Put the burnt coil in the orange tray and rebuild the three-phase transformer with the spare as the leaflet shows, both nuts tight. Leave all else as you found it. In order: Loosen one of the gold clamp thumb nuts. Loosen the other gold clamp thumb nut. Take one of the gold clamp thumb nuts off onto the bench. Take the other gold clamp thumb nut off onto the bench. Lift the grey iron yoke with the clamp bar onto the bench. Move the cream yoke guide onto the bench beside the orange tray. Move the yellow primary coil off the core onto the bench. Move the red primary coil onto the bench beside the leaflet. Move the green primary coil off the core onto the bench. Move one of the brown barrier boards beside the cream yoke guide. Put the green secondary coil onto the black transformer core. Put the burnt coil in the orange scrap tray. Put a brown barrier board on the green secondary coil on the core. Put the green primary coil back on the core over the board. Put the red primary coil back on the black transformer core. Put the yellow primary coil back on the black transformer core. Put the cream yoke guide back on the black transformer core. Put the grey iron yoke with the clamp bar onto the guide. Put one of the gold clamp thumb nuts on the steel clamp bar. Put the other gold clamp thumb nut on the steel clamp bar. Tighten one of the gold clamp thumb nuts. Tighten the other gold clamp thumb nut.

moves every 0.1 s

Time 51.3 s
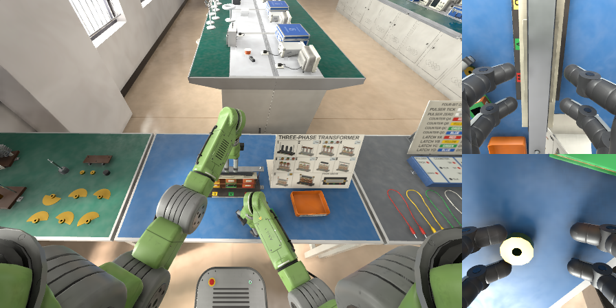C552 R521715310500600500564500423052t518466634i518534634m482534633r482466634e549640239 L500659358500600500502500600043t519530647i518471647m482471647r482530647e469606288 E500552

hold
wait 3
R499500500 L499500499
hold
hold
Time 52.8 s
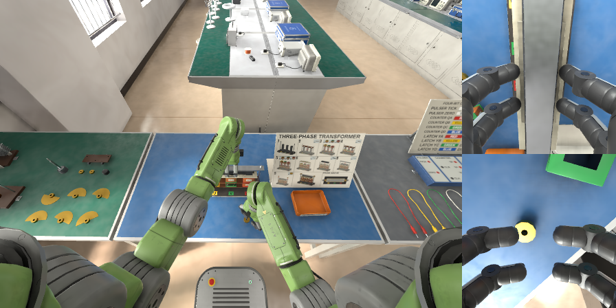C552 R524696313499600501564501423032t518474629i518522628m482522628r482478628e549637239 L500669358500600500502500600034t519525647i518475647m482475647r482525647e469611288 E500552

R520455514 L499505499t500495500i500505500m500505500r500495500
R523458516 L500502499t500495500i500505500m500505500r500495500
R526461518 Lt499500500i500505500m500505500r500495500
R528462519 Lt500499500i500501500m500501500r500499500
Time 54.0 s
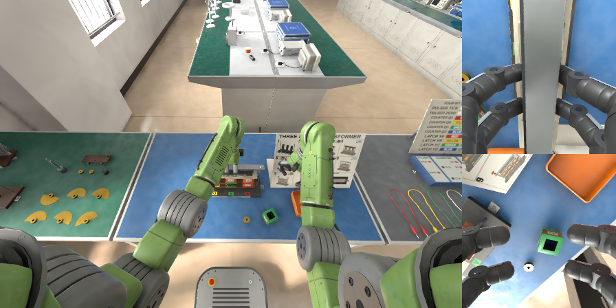C552 R566658340499600499564500423046t518469631i518531630m482531631r482469630e552616265 L500666357500600499502501600023t518520646i518481646m482481646r482520646e469611286 E500552

R529498517 L500454496
R521498511 L499469483
R513498507 L497490471
R505499502 L491511461
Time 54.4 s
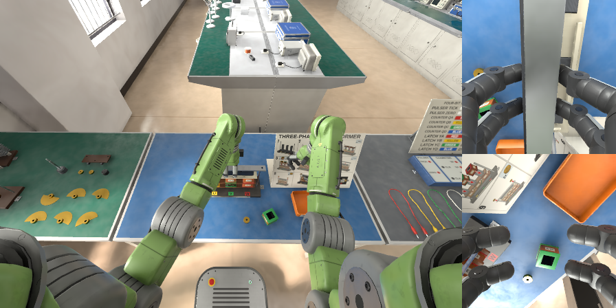C552 R574658346499600499564500423046t518469631i518531630m482531631r482469630e556614273 L498661348500600500502500600023t518520646i518481646m482481646r482520646e467609280 E500552

L487517460
L482523463
L478526468
L474528473
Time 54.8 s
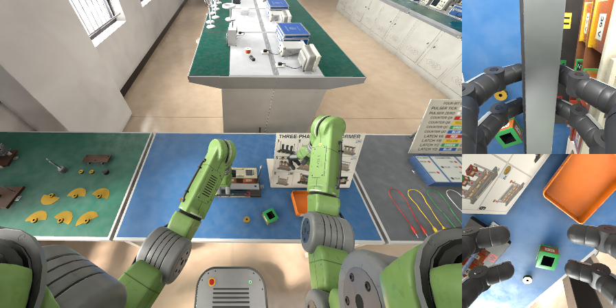C552 R575658346500600500564500423046t518469631i518531630m482531631r482469630e556615274 L491674334500600500502500600023t518519646i518481646m482481646r482520646e460619265 E500552

L471530477
L469531482
L468532486
R500499498 L468533490e491510486
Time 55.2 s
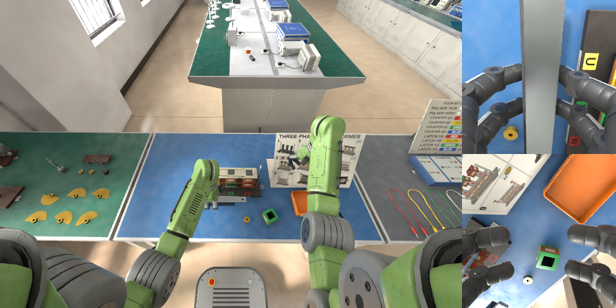C552 R575658347500600500564500423046t518469631i518531630m482531631r482469630e556615274 L477690327500600500502500600023t518520646i518481646m482481646r482520646e454626254 E500552

L470533492e493508490
L480529495e497506496
L491523497
L498514499
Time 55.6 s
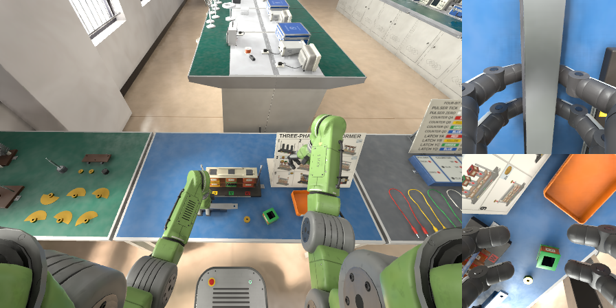C552 R575657347500600500564500423046t518469631i518531630m482531631r482469630e557614274 L470704326500600499502501600023t518520646i518481646m482481646r482520646e452629251 E500552

L500507499
L500501500
L500498499
hold
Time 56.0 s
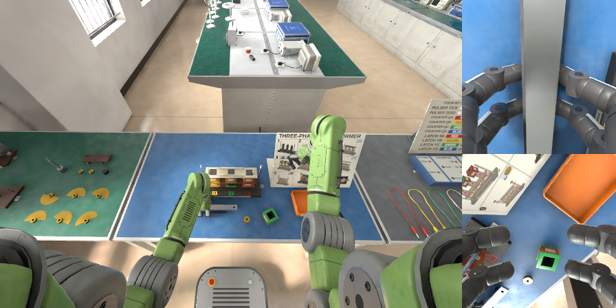C552 R575657347500600500564500423046t518469631i518531630m482531631r482469630e556614274 L470707326500600500502500600023t518520646i518481646m482481646r482520646e452630252 E500552

hold
hold
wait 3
R489498499500503500500t500497502i500503502m500502502r500498502 L501499499t500479491i500529486m500529486r500471486
R477497501500507500500 L501498499t500499500i500501500m500501500r500499500
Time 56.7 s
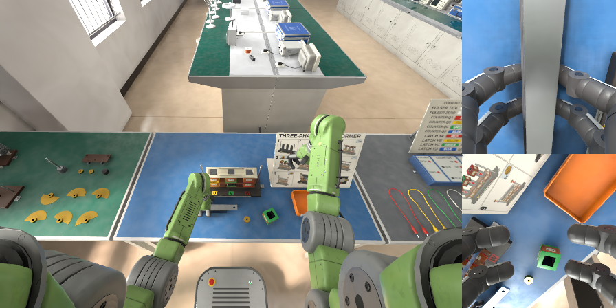C552 R573657347500600500562500422047t518469631i518531631m482531631r482469631e556614274 L470707326500600500502500600023t518520646i518481646m482481646r482520646e452630252 E500552

R464497503500510500500i500502502r500498502 Lt500501500i500499500m500499500r500501500
R455497506500512500500 L500497498t500501500i500499500m500499500r500501500
R451497506500512500500 L498487499t500501499i500499499m500499499r500501499
R451498506501513500500 L494476500t500502500i500499500m500499500r500502500
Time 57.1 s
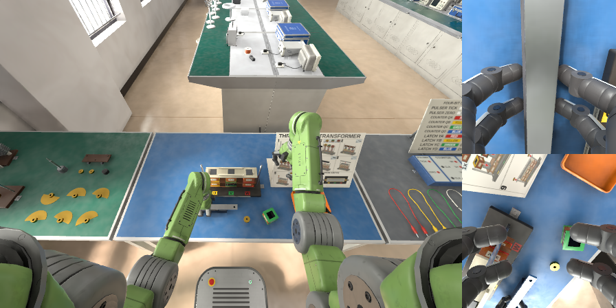C552 R555656350500600499548499412051t518466633i518534632m482533633r482466632e550616276 L470705327500600500502500600029t518522646i518478646m482478646r482522646e452629253 E500552

R451499506501513500500 L486467504t500507500i500493500m500492500r500507500
R450499506500513501500e484497509 L478461508e499493503
R451499506500513501500e483494510 L473459512m500494500
R451500506500513501500 L471460514i500497500
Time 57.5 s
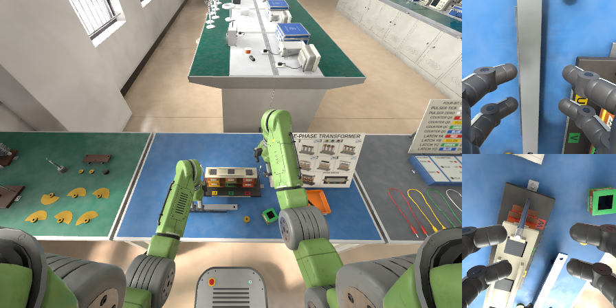C552 R534657353501600500530500404051t518466633i518533632m482533633r482466633e543616280 L461689331500600501502499600041t518529646i518472646m482471646r482529646e451626254 E500552

R451504506501513501500 L469463514t500501500r500501500e497479516
R452508505501513501500 L468464515
R455513505501513501500 L466464515
R460517505500511501500 L465465516e493486522
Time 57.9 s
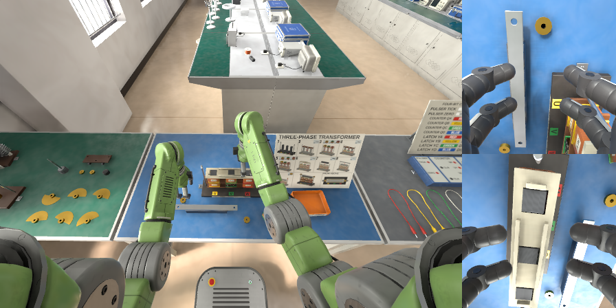C552 R513662356500600500510500401051t518466633i518533632m482533633r482466633e535619285 L448674338501600500502500600043t518530646i518470646m482470646r482529646e449619261 E500552

R468516503500509501500e491506507 L465466517e491487525
R477514502501506501500e490504504 L465469517
R486509501501504500500e493504502 L467475516
R492507500 L471484513
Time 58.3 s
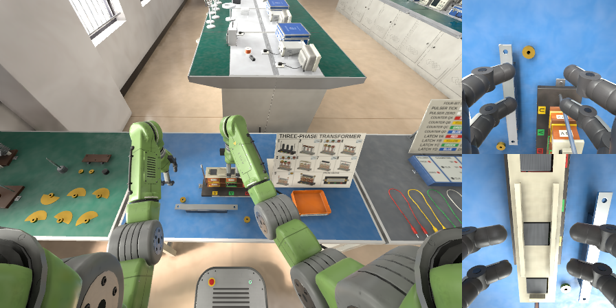C552 R502667357501600499500499400051t518466633i518533632m482533633r482466633e530619287 L432660346501600500502500600043t518530646i518470646m482470646r482529646e445611270 E500552

R496503500501501501500 L478491510
R498502499501501501500 L486497507
L494499503
L499499500
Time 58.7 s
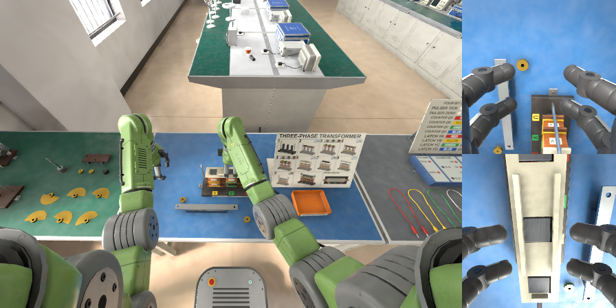C552 R500668358500600500498500400051t518466633i518533632m482533633r482466633e529620287 L425658349500600500502500600043t518530646i518470646m482470646r482529646e442609275 E500552

hold
hold
hold
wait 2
R501499500 L502499499
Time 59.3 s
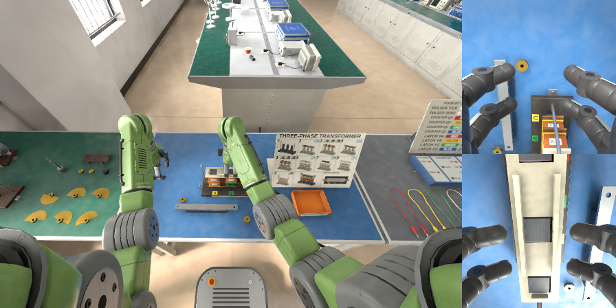C552 R500668358500600500498500400051t518466633i518533632m482533633r482466633e529620287 L425658349500600500502500600043t518530646i518470646m482470646r482529646e442609275 E500552

hold
R502499499
hold
hold
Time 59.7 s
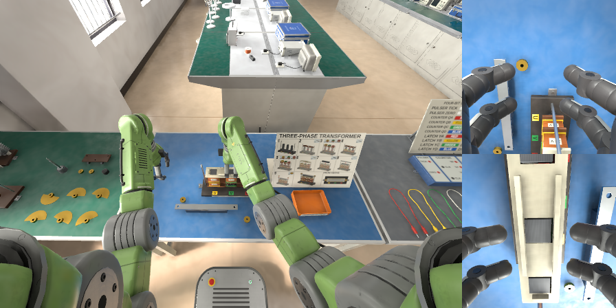C552 R500668358500600500498500400051t518466633i518533632m482533633r482466633e529620288 L425658349500600500502500600043t518530646i518470646m482470646r482529646e442609275 E500552

R501508499
R501516499t500504498i500497498m500498498r500503498
R502516499t500506498i500495498m500495498r500505498
R501513499
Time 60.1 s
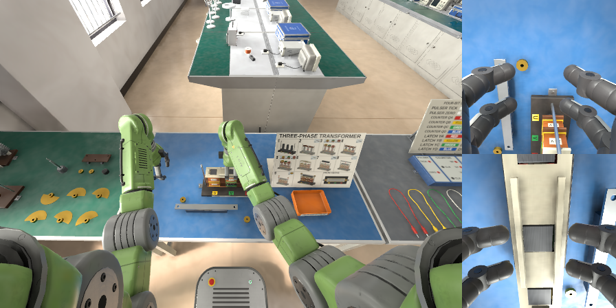C552 R501673358500600500498500400045t518470631i518531631m482531631r482469631e530622287 L425658349500600500502500600043t518530646i518470646m482470646r482529646e442609275 E500552

R501510499i500496499m500496499r500504499
R501506498t500504500i500495500m500495500r500505500
Rt500502500i500499500m500499500r500505500
Rt500503499i500496499m500496499r500504499
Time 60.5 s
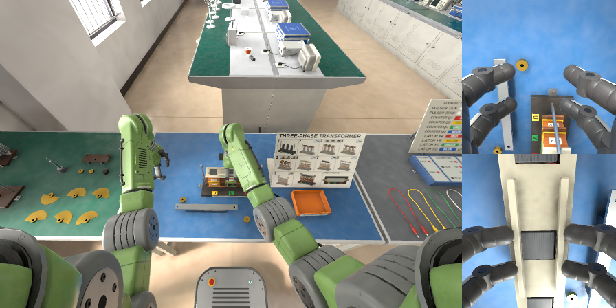C552 R501676358500600501498501400040t518472631i518528631m482528631r482472631e530623287 L425658349500600500502500600043t518530646i518470646m482470646r482529646e442609275 E500552

R501502499t500509496i500488495m500488495r500512495
Rt500514494i500481491m500481491r500519490
Rt500514494i500479491m500479490r500520490
R501499498m500480491r500519491
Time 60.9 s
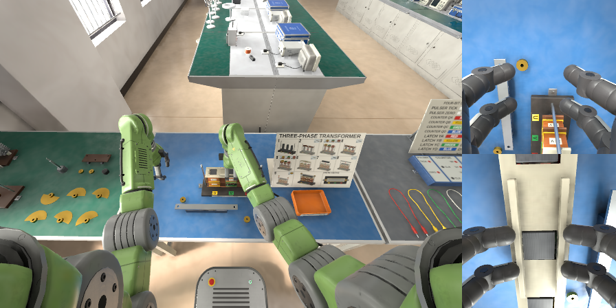C552 R500676359500600501498501400038t518474630i518527630m482527630r482474629e530623287 L425658350500600500502500600043t518530646i518470646m482470646r482529646e442609275 E500552

R501489498
R501474498m500480491 L503499499t500503500i500497500m500496500r500504500
R501459498t500515493 L513496500t500509500i500491500m500491500r500509500
R502451498 L525492502t500514500i500486500m500486500r500514500
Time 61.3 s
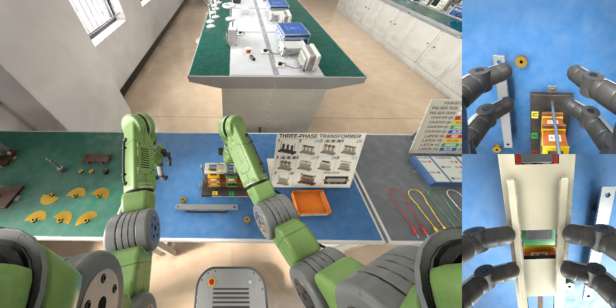C552 R501663358500600501498501400037t518474631i518527630m482527630r482474630e530619287 L429657350500600500502500600054t518535646i518465646m482465646r482535646e443609275 E500552

R509458496 L538490505t500513500i500487500m500487500r500513500
R517471493 L548491507
R531485488e515490488 L553494508e508500505
R543495483 L553497509
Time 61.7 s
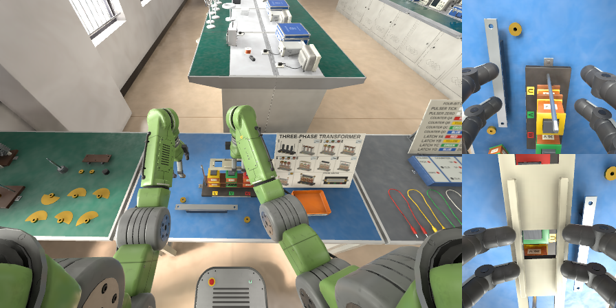C552 R510654354500600501498501400037t518474631i518527630m482527630r482474630e533615285 L449656353500600500502500600075t518546646i518455646m482455646r482545646e449610277 E500552

R549499479 L553498509
R551500478 L553500507
R550499479 L549506507
R550500479 L542514506
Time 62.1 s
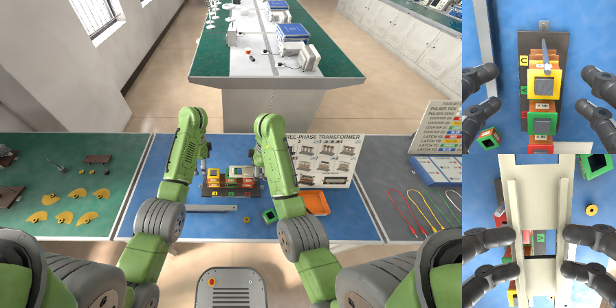C552 R531655345499600501498501400037t518474631i518527630m482527630r482474630e542616274 L471658357499600499502501600075t518546646i518455646m482454646r482545646e456610283 E500552

R549500479 L530521504
R549499479 L519523503
R549499479 L510519501
R550499479 L504513500
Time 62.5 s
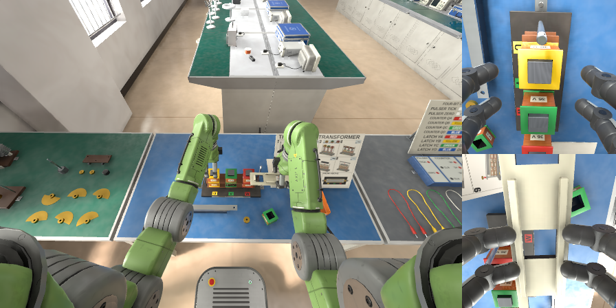C552 R552655336499600501498501400037t518474631i518527630m482527630r482475630e548616263 L479667358499600499502501600075t518546646i518455646m482454646r482545646e460615285 E500552

R550499479 L502508499
R549499479t501514492i500480490r500518492 L501504499
R549500479e508501493
R550500479e508504495 Le500499500
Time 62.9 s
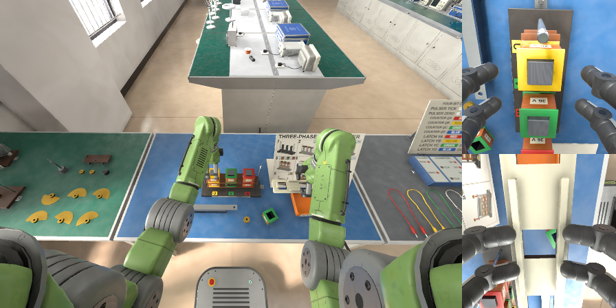C552 R574654328499600501498501400037t519474631i518527630m482527630r482474630e552615257 L479668359500600500502500600075t518546646i518455646m482454646r482545646e460616285 E500552

R550499479e509503498
R549500479e509499499
R549503479
R548506479
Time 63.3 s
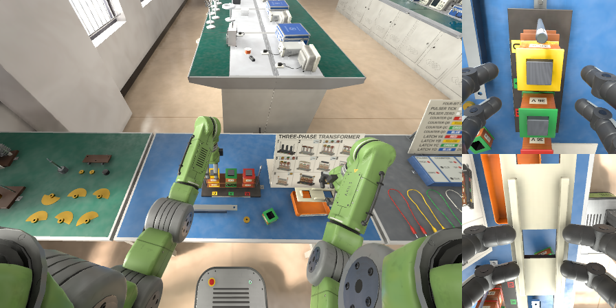C552 R595656319499600501498501400037t519474631i518527630m482527630r482474630e556616256 L479668359500600500502500600075t518546646i518455646m482454646r482545646e460615284 E500552

R545516480
R542524482
R538532484
R534537485e510515501
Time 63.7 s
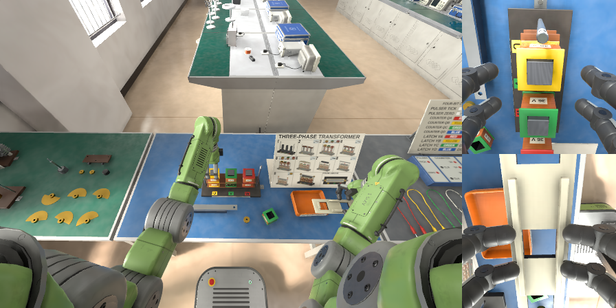C552 R613668311499600500499500400037t519474631i518527630m482527630r482474630e561621256 L479668359500600500502500600075t518546646i518455646m482454646r482545646e460615284 E500552

R531540486
R527542487
R524544489
R522546490
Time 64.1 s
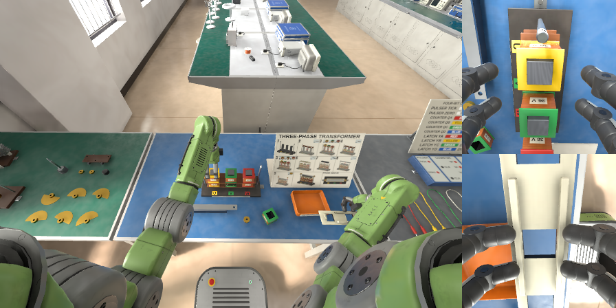C552 R624686306499600500499500400037t519474631i518527630m482527630r482474630e565627257 L479668359500600500502500600075t518546646i518455646m482454646r482545646e460615284 E500552

R520547491
R517547492
R511541494
R506532497
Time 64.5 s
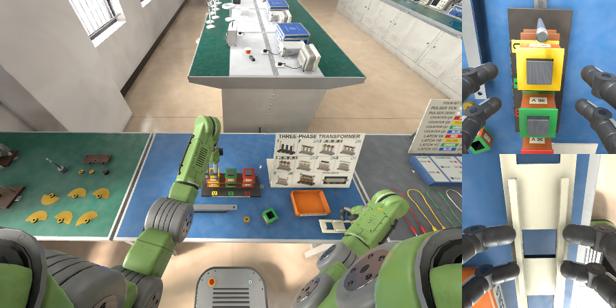C552 R631706303499600500499500400037t519474631i518527630m482527630r482474630e569632258 L479668359500600500502500600075t518546646i518455646m482454646r482545646e460615284 E500552

R502521498
R500513499
R500508499
R500505500500500499500
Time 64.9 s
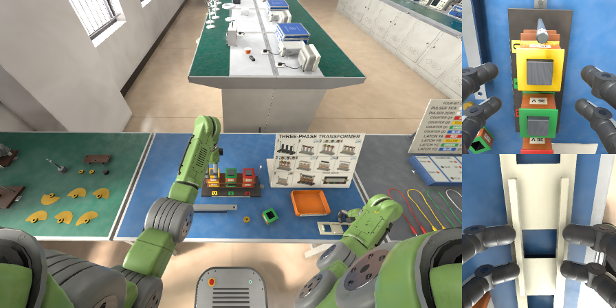C552 R632711303500600500498500400037t519474631i518527630m482527630r482474630e571634259 L479668359500600500502500600075t518546646i518455646m482454646r482545646e460615284 E500552

hold
R498501499
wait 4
L498500499
L497500499
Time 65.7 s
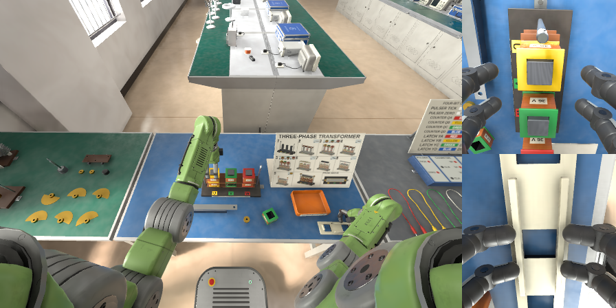C552 R632711304500600500498500400037t519474631i518527630m482527630r482474630e571634259 L479668359500600500502500600075t518546646i518455646m482454646r482545646e460615285 E500552

hold
hold
L499499499
hold
Rt500509495i500488495m500488496r500511496 L499505499t500494500i500505500m500506500r500495500
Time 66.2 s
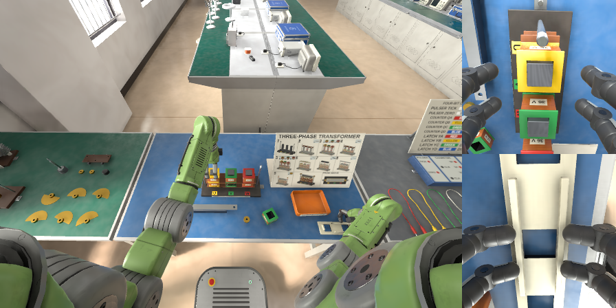C552 R632711304500600500498500400037t519474631i518527630m482527630r482474630e571634259 L479668359500600500502500600075t518546646i518455646m482455646r482545646e460615285 E500552

R498500499t500501500i500499500m500499500r500501500 L498516499
Rt500499500i500501500m500501500r500499500 L498523499i500505500r500495500
Rt500498500i500502500m500502500r500498500 L499523499t500495500i500505500m500505500r500495500
R498494499t500497500i500503500m500503500r500497500 L499518499t500495500i500505500m500505500r500495500
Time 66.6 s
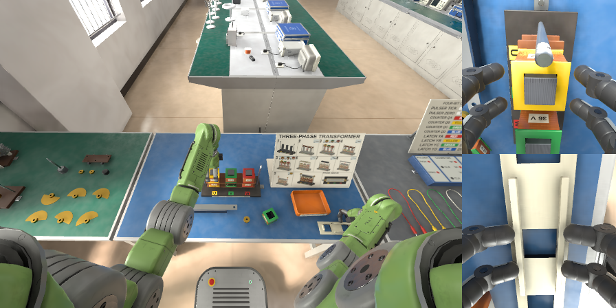C552 R632711304500600500498500400040t519473631i518528630m482528630r482473630e571634259 L478677359500600499502501600061t518538646i518461646m482461646r482539646e459619284 E500552

R498481499t500496500i500503500m500503500r500497500 L499511499t500495500i500505500m500505500r500495500
R495466501t500494502i500505502m500505502r500494502 L499506499t500495500i500505500m500505500r500495500
R489456504 Lt500495500i500505500m500505500r500495500
R483450507t500498501m500503502r500496502 Lt500496500i500505500m500505500r500495500
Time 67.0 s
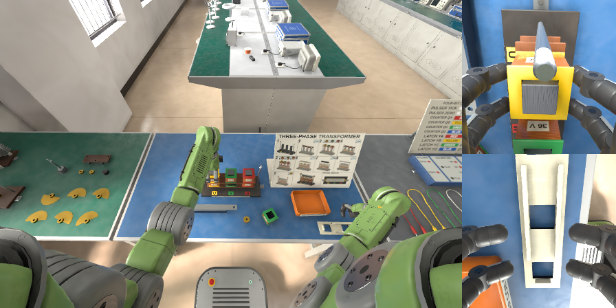C552 R628696305501600500498500400050t519467633i518533632m482533632r482468632e568631257 L478680359500600500502500600050t518533646i518467646m482467646r482534646e459620284 E500552

R479449509t500496505i500507508m500507508r500493508 Lt500501500i500505500m500505500r500495500
R476451510t500490513i500512515m500512515r500488515 Lt500501500i500501500m500501500r500500501
R474452512t500490513m500511513r500489513 Lt500492498i500511498m500511498r500489498
R471454514r500494507 L499494499t500482495i500523493m500523493r500476493
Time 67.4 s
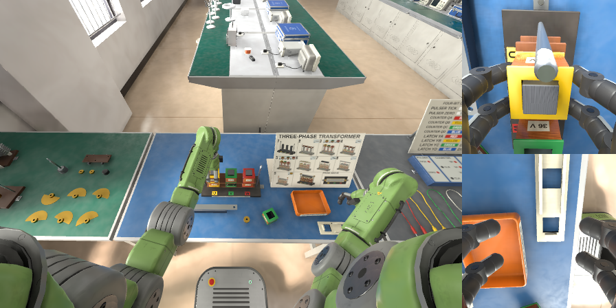C552 R618675310501600500498500400072t519457645i518545646m482545646r482455646e563626257 L479680359500600500502500600047t518532646i518469646m482469646r482532647e460620284 E500552

R468457515 L499483499t500475493i500534488m500533488r500465488
R465460516 L499468500r500466488
R461463517t500498500 L499456499m500532488r500467488
R458469518 L498448498t500478493r500468488
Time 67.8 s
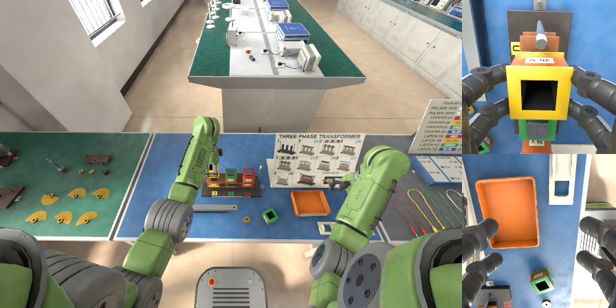C552 R603659317501600500498500400074t519455647i518545647m482546647r482454647e560619257 L478665358500600500502500600045t518530646i518470646m482470646r482530646e460616284 E500552

R455478520 L497446499
R452487522 L491449499
R450494523 L478456499
R449498523 L465468498
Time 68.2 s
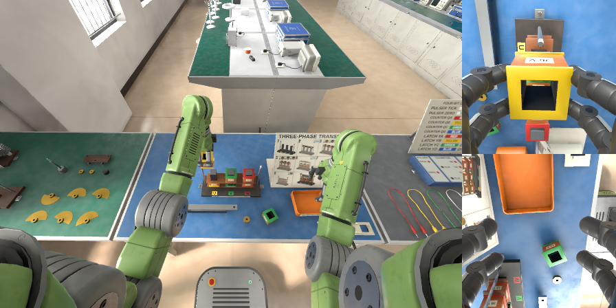C552 R582654328501600500498500400075t519455647i518545647m482546647r482454647e555616259 L472646359500600500502500600045t518530646i518470646m482470646r482530646e458605285 E500552

R449499523 L455484497e483486497
R449499523 L449498497e481495496
R449499523e491499517 L448508497e482502496
R450499523e490496518 L452516496e483508496
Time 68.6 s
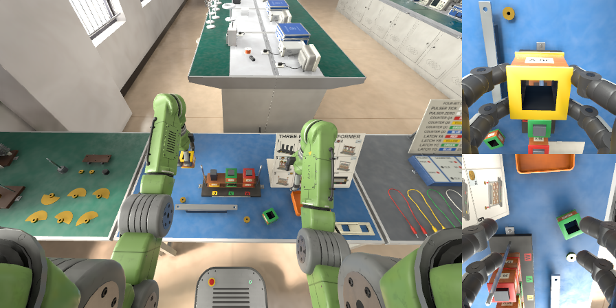C552 R561654338501600499498499400075t519455647i518545647m482546647r482454647e552616265 L451647358501600500502500600045t518530646i518470646m482470646r482530646e451603283 E500552

R450499523e489494518 L456522497e485511497
R451500522e487493520 L460529497e486513498
R451499523e486494522 L463532497e493508499
R452502522 L468537497
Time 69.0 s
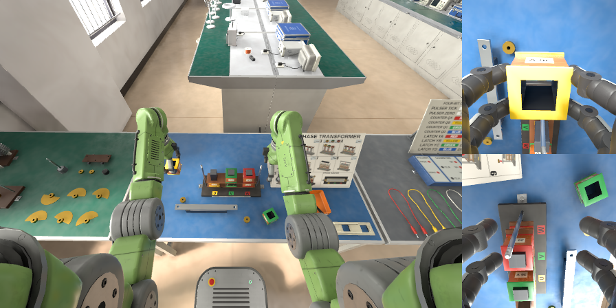C552 R540654349501600499498499400075t519455647i518545647m482546647r482454647e546613274 L434660357500600499502501600045t518530646i518470646m482470646r482530646e445607281 E500552

R454510521 L475542498
R460518519 L483545498
R470523514 L492547498
R481522508 L498548499
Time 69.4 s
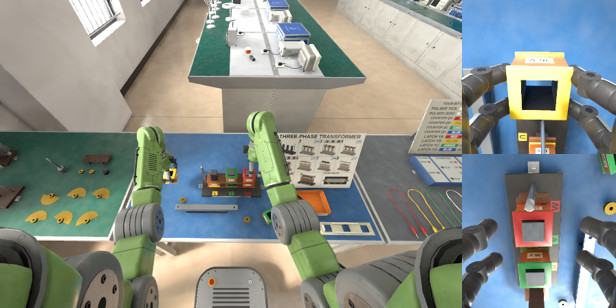C552 R524663356501600499498499400075t519455647i518545647m482546647r482454647e540616282 L428681357501600499502501600045t518530646i518470646m482470646r482530646e443615281 E500552

R490517504 L501548498
R495511502e499504502 L502543498e500521501
R498506500 L503535498
R500503499 L502524500
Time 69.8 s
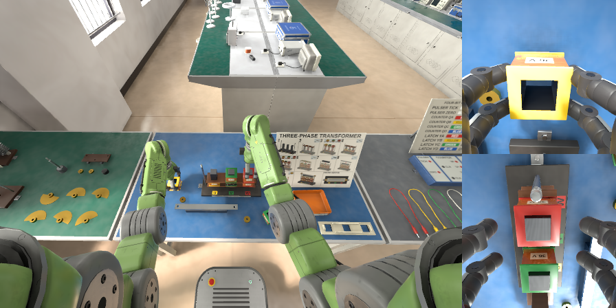C552 R522666358500600500498500400075t519455647i518545647m482546647r482454647e539617283 L427698356500600499502501600045t518530646i518470646m482470646r482530646e442623281 E500552

L501515500
L501509499
L501505499
L501501499
